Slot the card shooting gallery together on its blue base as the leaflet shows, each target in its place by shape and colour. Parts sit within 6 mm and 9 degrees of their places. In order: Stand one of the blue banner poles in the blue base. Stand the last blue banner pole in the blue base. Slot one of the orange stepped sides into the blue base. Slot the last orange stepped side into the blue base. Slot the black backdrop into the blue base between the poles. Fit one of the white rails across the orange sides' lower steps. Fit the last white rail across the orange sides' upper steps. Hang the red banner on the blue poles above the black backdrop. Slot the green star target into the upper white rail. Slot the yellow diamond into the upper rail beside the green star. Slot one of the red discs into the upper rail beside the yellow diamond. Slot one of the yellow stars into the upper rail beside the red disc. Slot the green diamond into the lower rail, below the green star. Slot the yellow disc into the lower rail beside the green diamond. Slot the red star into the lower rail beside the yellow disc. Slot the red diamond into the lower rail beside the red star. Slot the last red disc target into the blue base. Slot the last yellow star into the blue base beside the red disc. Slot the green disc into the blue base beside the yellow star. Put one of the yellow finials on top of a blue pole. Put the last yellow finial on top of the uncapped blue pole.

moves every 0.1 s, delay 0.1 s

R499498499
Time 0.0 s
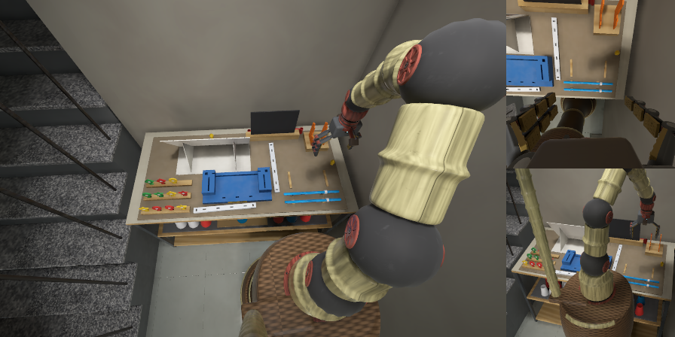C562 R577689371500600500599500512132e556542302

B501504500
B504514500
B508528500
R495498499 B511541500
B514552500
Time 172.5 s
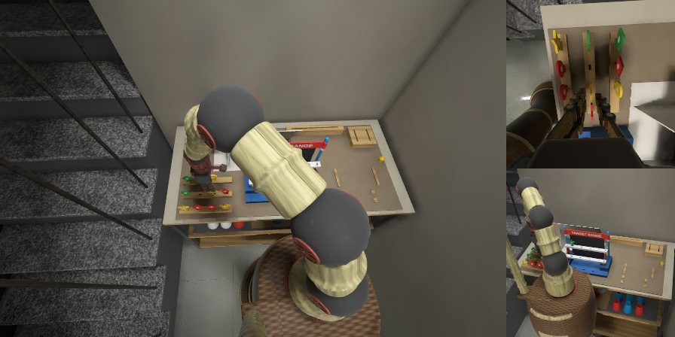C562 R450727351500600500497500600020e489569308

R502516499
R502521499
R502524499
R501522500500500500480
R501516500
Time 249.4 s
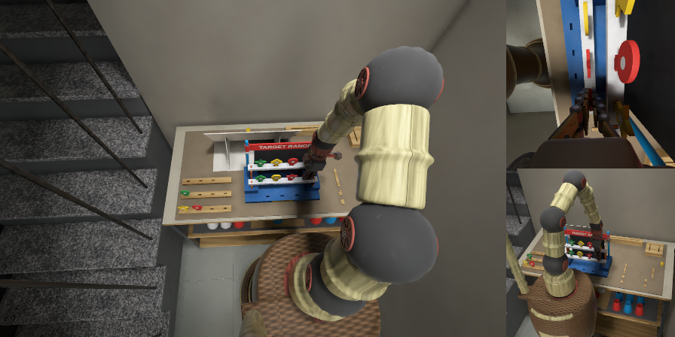C562 R558721359500600500498500600005e551557313

R500498499
hold
R500499499
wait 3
R500499499500500500510
R500499499500500500507
hold
hold
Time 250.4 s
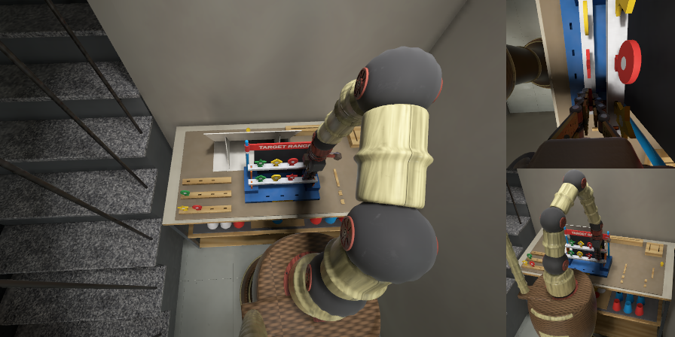C562 R558721359500600500498500600005e551557313

hold
hold
R501498499
hold
hold
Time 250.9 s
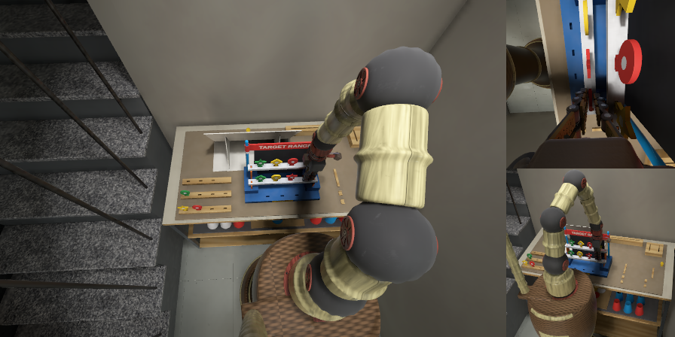C562 R558721359500600500498500600013e551557313

R500497499
R500492499
R500485499
R499473498
R497463498
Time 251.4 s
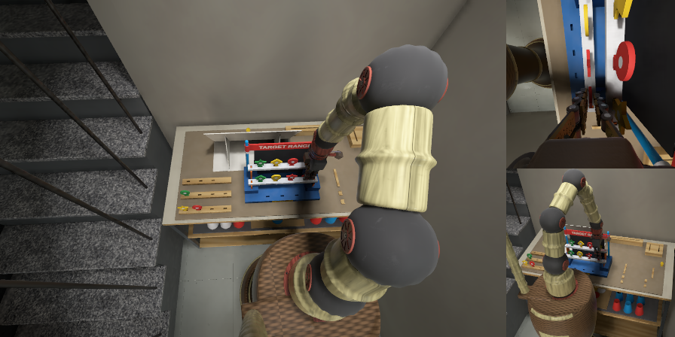C562 R558716358500600500498500600013e551554309

R489461497
R480467494499500500507
R467479492
R456490489
R448499487
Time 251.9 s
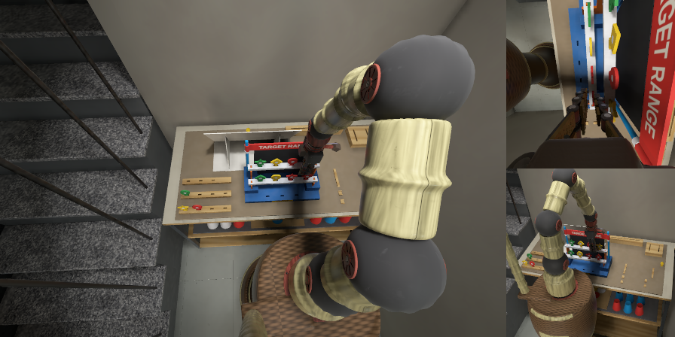C562 R546703356500600500498500600014e543545300

R445502486
R444504485
R444504485
R444505486
R443505486
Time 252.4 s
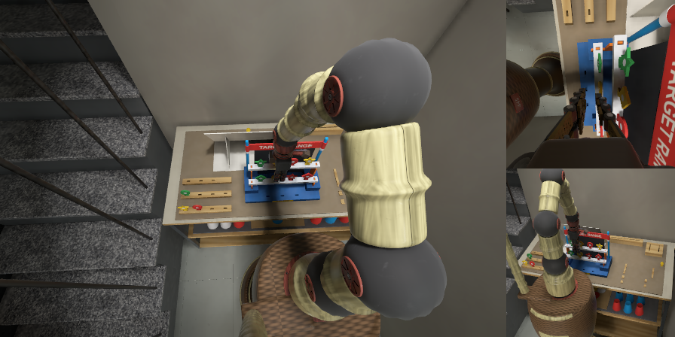C562 R518705350501600500498500600020e530545298

R443505486
R444504485
R444504486
R444504486500500502500
R444504486
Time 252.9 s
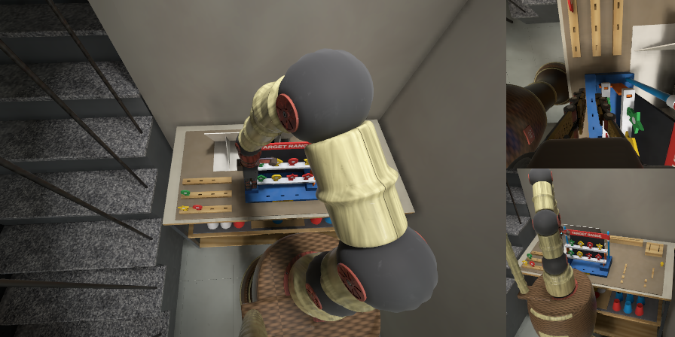C562 R490707344501600500498500600020e515548297

R444504486
R444504485
R444504486
R444504486
R444504486
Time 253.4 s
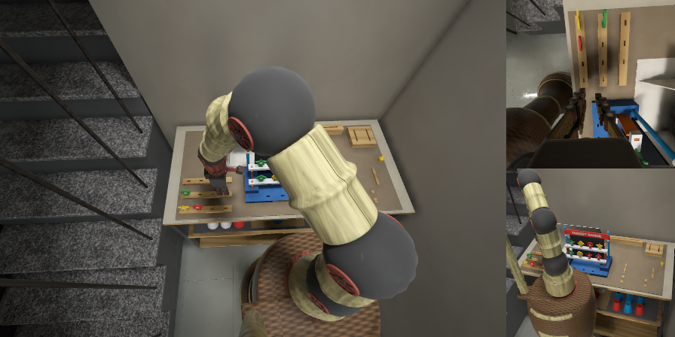C562 R462710338501600500498500600020e500552295

R445504486
R447507487
R455515489
R465523491
R478529494
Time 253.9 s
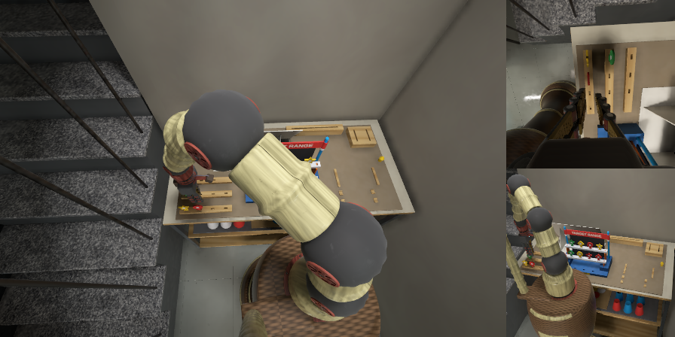C562 R438716333501600500498500600020e486561295

R489531497
R497525499
R500515499
R501506499501500501500
hold
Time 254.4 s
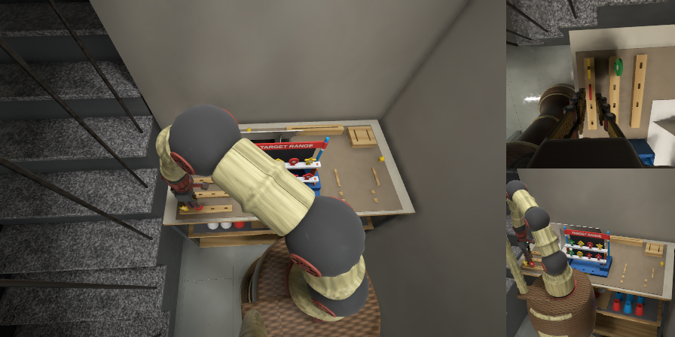C562 R434727332500600500498500600020e480569297

hold
hold
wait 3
R502498500
hold
hold
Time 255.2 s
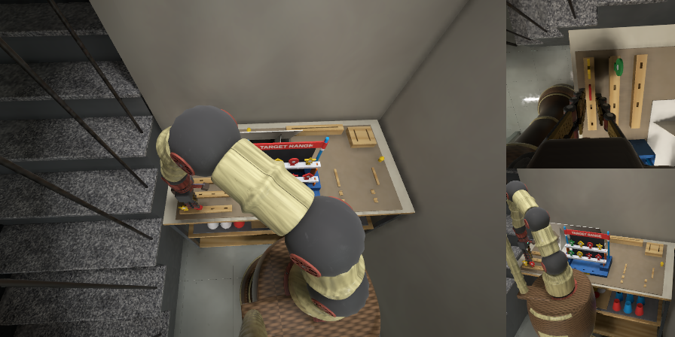C562 R435727332500600500498500600020e480569298

hold
R502502499
R503508498
R504516498
R503520499
R502522500
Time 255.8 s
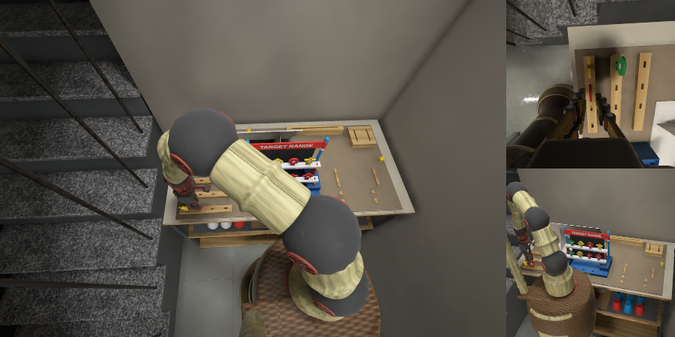C562 R435734332500600500498500600020e478573299

R501521500500500500480
R502516499
R502510499
hold
R501500499
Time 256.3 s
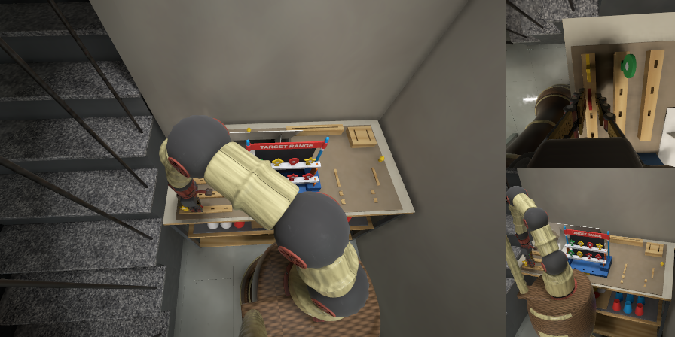C562 R436741332501600500498500600019e475579301

hold
hold
hold
R501498499
hold
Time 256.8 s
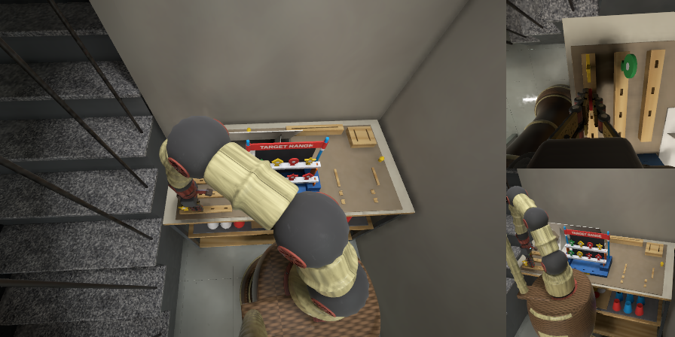C562 R436741332500600500498500600005e475579302

hold
R501493499
R502486499
R504476500
R508470500
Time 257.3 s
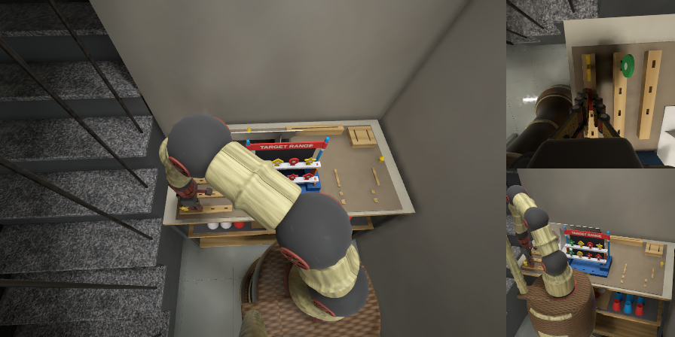C562 R436737332500600500498500600005e477575300

R517472503
R528480504
R540489507
R549493509500500500500
R554494510
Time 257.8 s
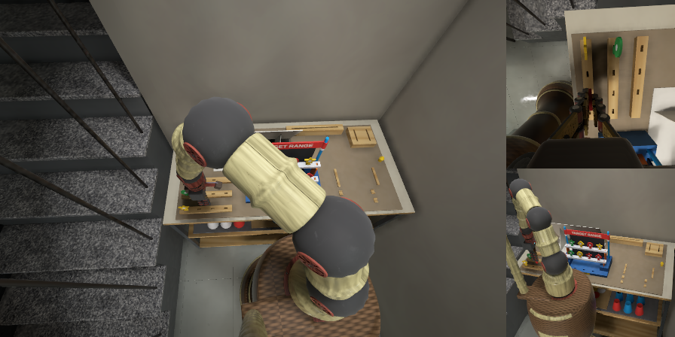C562 R451728335500600500498500600005e488566301

R555494511
R556494510
R556495510
R555495510
R555495510
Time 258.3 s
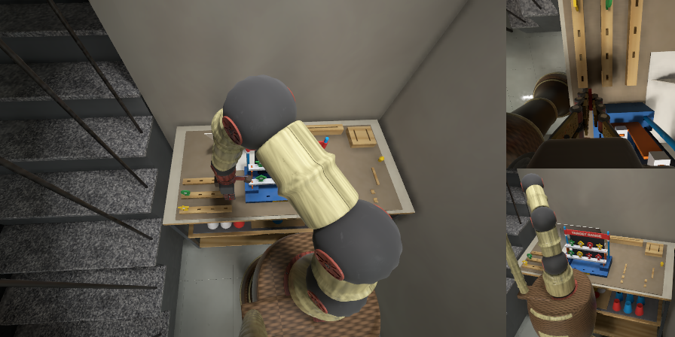C562 R478726340499600500498500600005e503560305

R555495510
R555495511
R554495511
R553495509
R545499508
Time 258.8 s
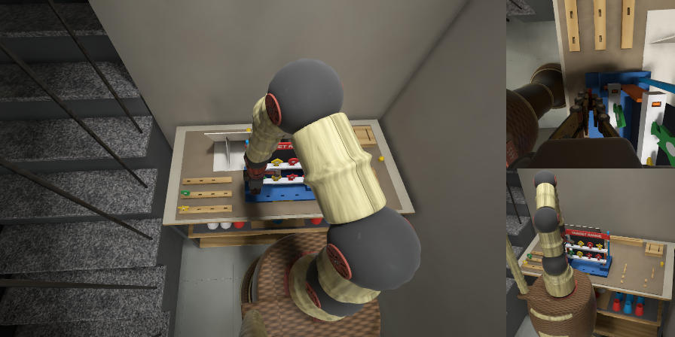C562 R505724345499600500498500600005e519557308

R536505506
R523515504
R513521503
R505520501
R502513500
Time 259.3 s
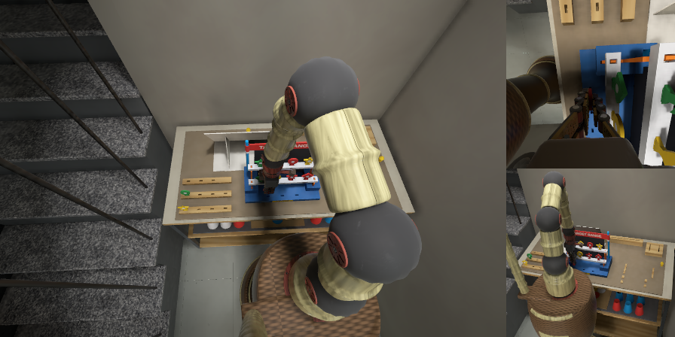C562 R515732347500600500498500600005e524562315

R501505498
hold
hold
hold
hold
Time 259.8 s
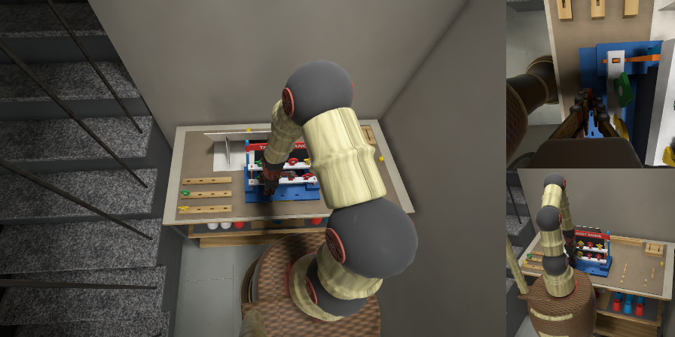C562 R515733346500600500498500600005e524564316

R501499500
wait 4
R501499499
R502501498
R503503498
R503504499
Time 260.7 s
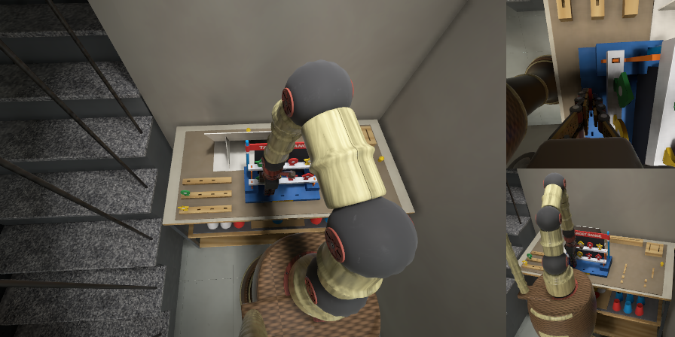C562 R516734346500600500498500600005e524564316

R502504499
R501505499
R501505499
R501505499
R501504499
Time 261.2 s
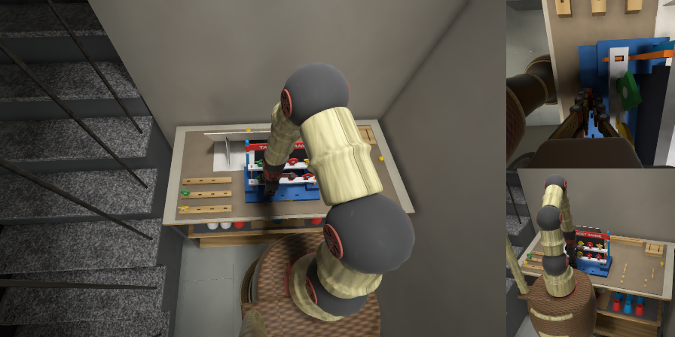C562 R516737346500600500498500600005e524567318

R501504499
R501504499
R501505499
R501504499
hold
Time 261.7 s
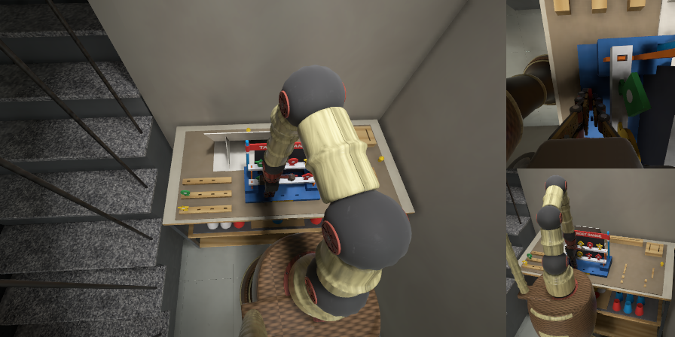C562 R516740346500600500498500600005e523569320

R501499499
hold
hold
hold
hold
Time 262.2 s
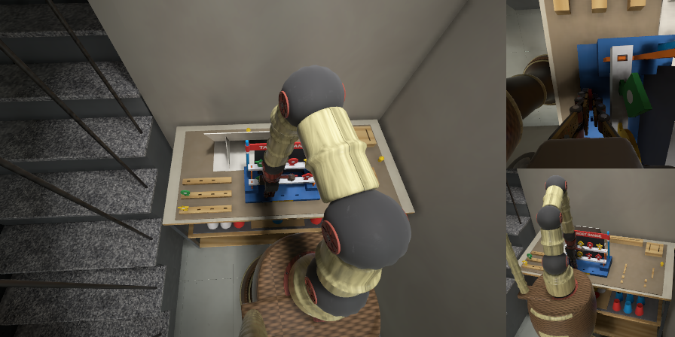C562 R516740346500600500498500600005e523569320

hold
R501499499500500500510
R501499499500500500507
hold
hold
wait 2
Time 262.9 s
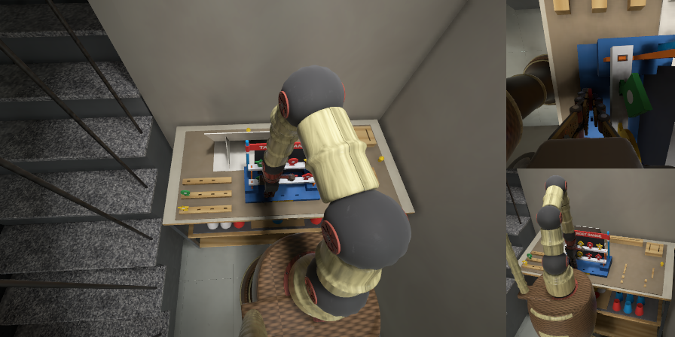C562 R516740346500600500497500600009e523569320

hold
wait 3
R501492500
R501485499
R501473499
R500464498
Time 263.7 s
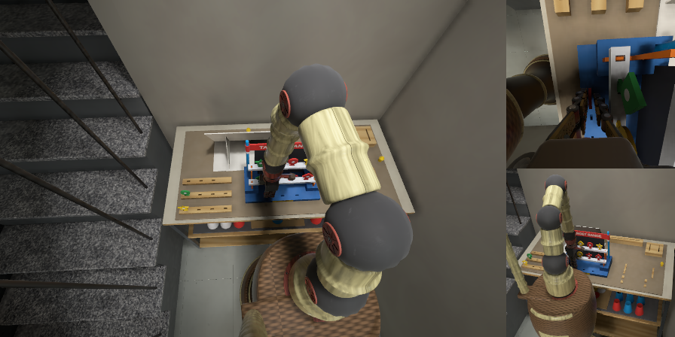C562 R516736346500600500498500600013e524565316

R494456499
R487455497
R475461495
R465471494499500500507
R454484493
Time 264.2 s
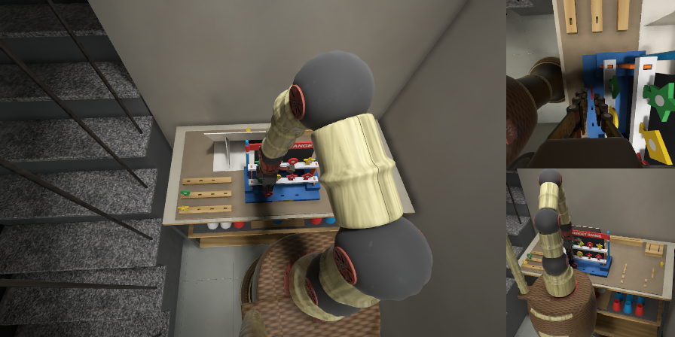C562 R509717345500600501498499600013e522551303

R448493491
R445499490
R445500490
R445500490
R446500489
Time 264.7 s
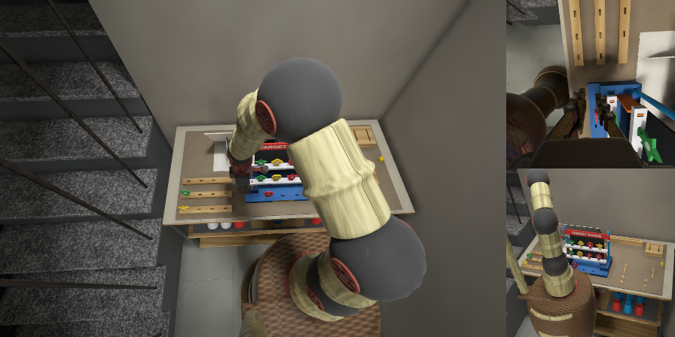C562 R483715341501600500498500600020e508553299

R445500489
R445500489
R444500490
R445501490
R445501490
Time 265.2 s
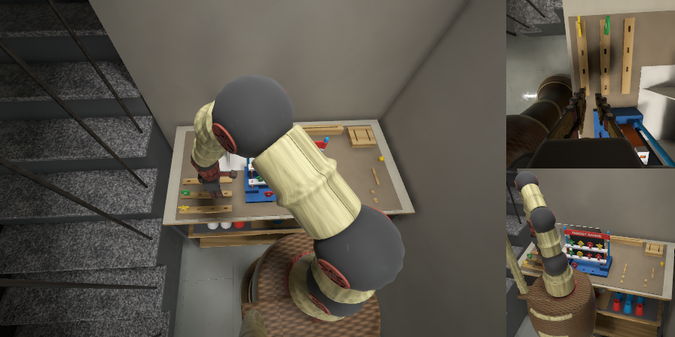C562 R455715337501600500498500600020e493557297

R445500490
R446500490
R448501490
R456504491
R464508493
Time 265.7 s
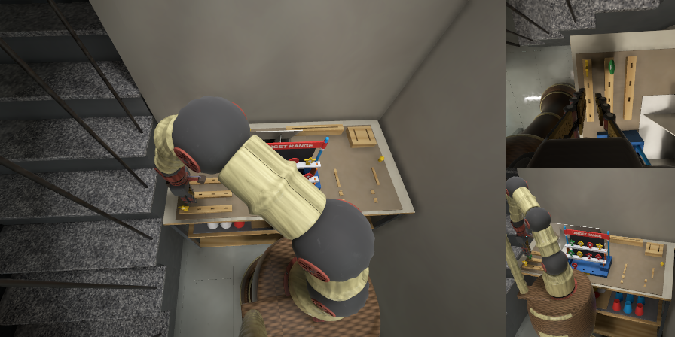C562 R429717333501600500498500600020e480564295

R477516495
R488522497
R496520498
R499513499
R501505499
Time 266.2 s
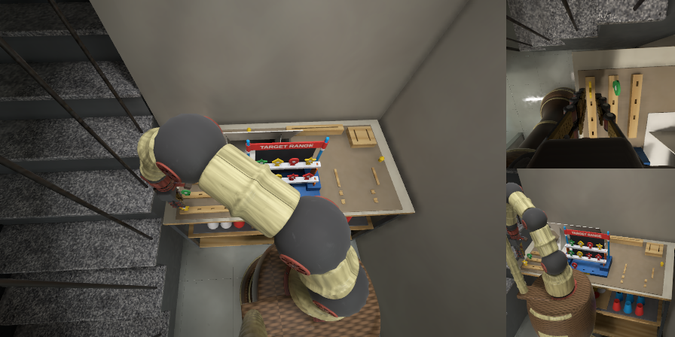C562 R420725331501600499498501600020e474572296

hold
hold
hold
hold
R501503499
R502509499
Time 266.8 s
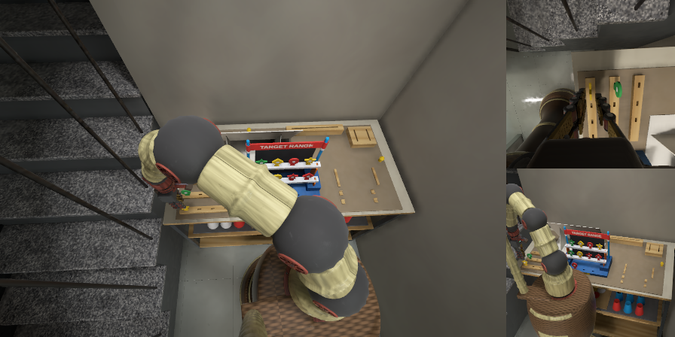C562 R420727332500600500498500600020e473573296

R502517498
R502522499
R502524499
R501522500501500501480
R501517499
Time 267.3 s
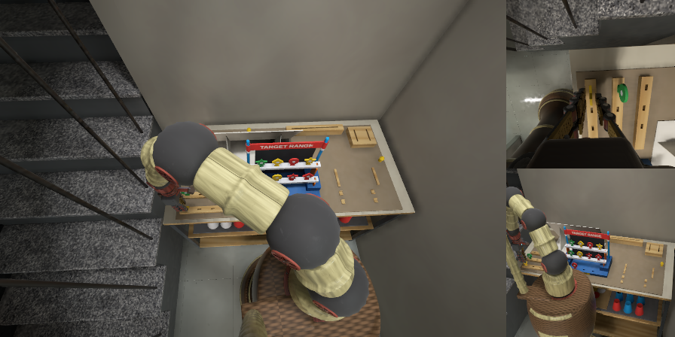C562 R420737331500600499498501600020e469581299

R501511499
R501504499
hold
hold
hold
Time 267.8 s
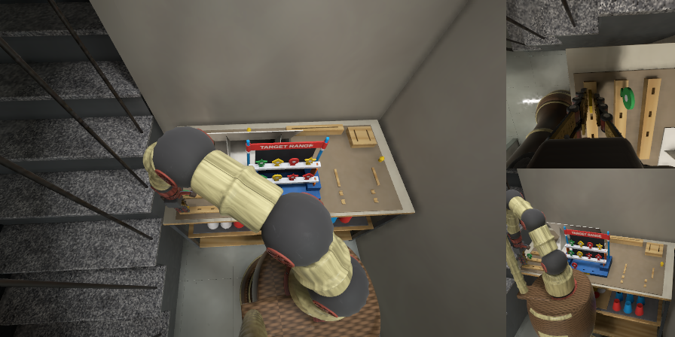C562 R420742331500600500498500600006e468583299

hold
hold
hold
R501492499
R502485499
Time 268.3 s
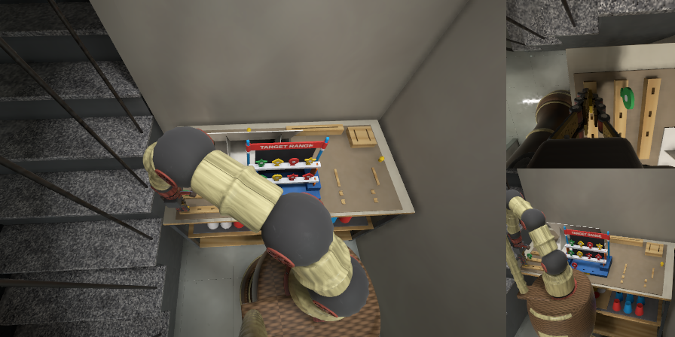C562 R420742331500600500498500600005e469582299

R504474500
R509469500
R519471502
R532479504
R544486506
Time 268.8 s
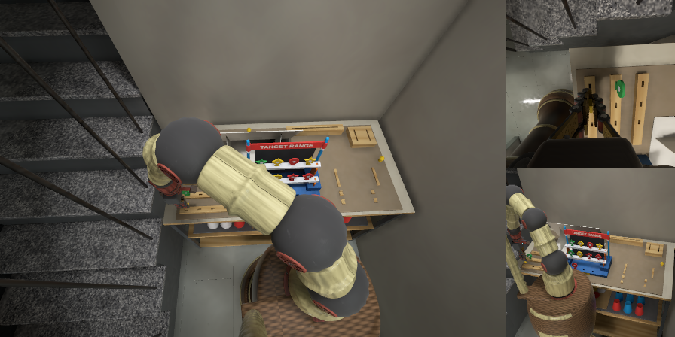C562 R425730332499600500498500600005e476572298

R552488508
R556490508
R558491507
R557491507
R557490507
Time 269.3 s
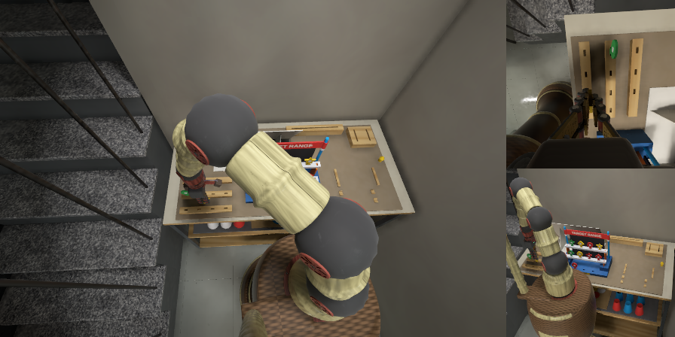C562 R451725336499600500498500600005e491562300

R557490508
R557490508
R557491508
R557490508
R557490508
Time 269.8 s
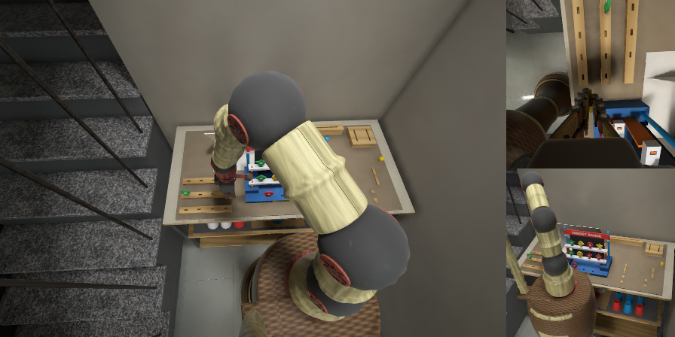C562 R479721339499600500498500600005e508555302

R557490508
R558491508
R558491508
R558491508
R556492508
